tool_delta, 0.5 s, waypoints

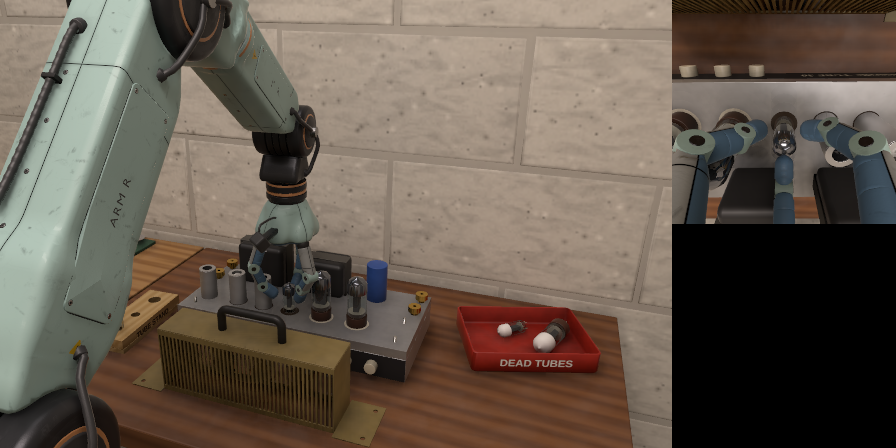R -72 431 819, 0 100 1, -63 0 77, 34, tips 0 -25 146, 21 13 146, -22 13 146. Base. Camera 1408, 0 37 93, 100 0 0

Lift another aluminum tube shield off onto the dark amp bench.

R520533450500500500501t500500501i500500500m499500500 B500500500
